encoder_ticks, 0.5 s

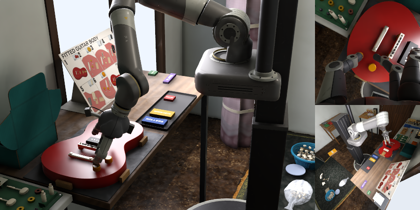R joints 1 65 59 125 83 -70 47, 446 363 87, 44 14 -89, 27 -96 -1, 30, tips 0 -27 175, 30 120 161, 0 27 178, -30 124 157. Torso joints 843. Base. Camera -61 1448 855, 24 -86 -45, -97 -25 -3
2058,2789,2721,3467,2997,1250,2584,30,0,-27,175,30,120,161,0,27,178,-30,124,157,843,0,0,2048

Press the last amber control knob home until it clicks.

2045,2804,2701,3455,2991,1248,2586,34,0,-31,177,30,126,157,0,27,178,-30,124,158,842,0,0,2048
